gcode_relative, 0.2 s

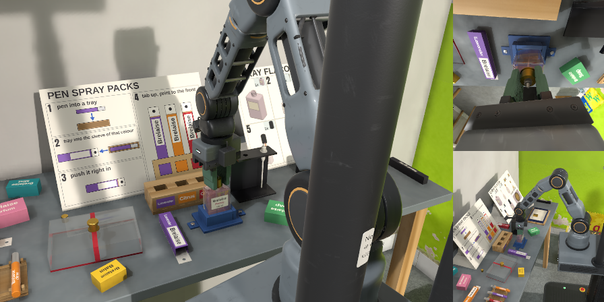R 448 -71 112, 1 -1 -100, 3 -100 1, 24. Base. Camera -219 390 586, 72 -53 -44, -58 -81 1

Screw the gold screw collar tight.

G91 G1 X-0.1 Y-0.3 Z-0.5 A0.1 B-0.1 C-0.1 S39.2
